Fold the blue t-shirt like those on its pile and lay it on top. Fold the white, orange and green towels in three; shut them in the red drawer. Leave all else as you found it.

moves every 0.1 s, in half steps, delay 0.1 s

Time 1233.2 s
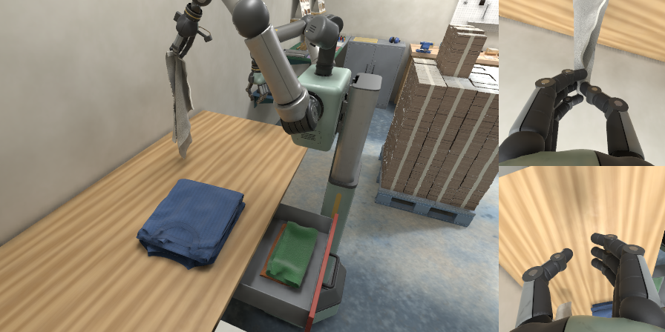C533 R515638624500600500584500446028t500476644i523522646m500522647r477522647e581551656 L434563543451585521474509404000t500505644i523498644m500487648r477497644e504524466

hold
hold
hold
hold
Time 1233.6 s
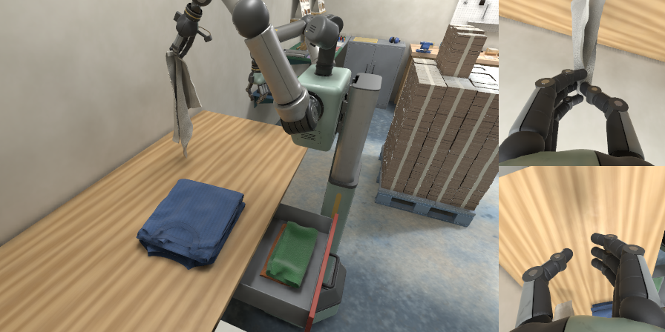C533 R515638624500600500584500446028t500476644i523522646m500522647r477522647e581551656 L434563543451585521474509404000t500505644i523498644m500487648r477497644e504524466

hold
hold
hold
hold
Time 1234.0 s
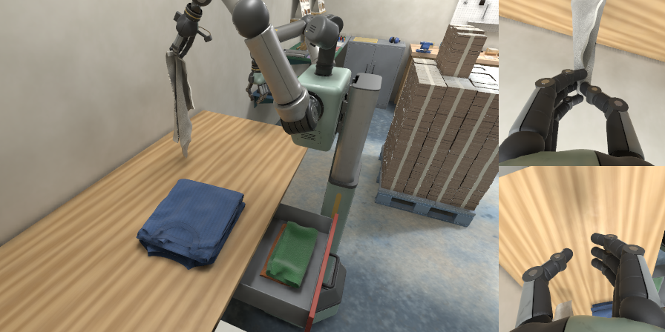C533 R515638624500600500584500446028t500476644i523522646m500522647r477522647e581551656 L434563543451585521474509404000t500505644i523498644m500487648r477497644e504524466

hold
hold
hold
hold
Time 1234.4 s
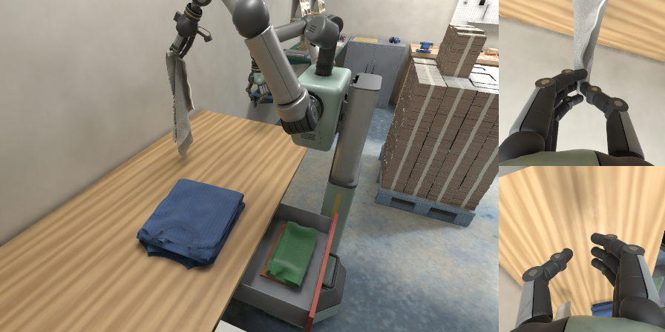C533 R515638624500600500584500446028t500476644i523522646m500522647r477522647e581551656 L434563543451585521474509404000t500505644i523498644m500487648r477497644e504524466

hold
hold
hold
hold
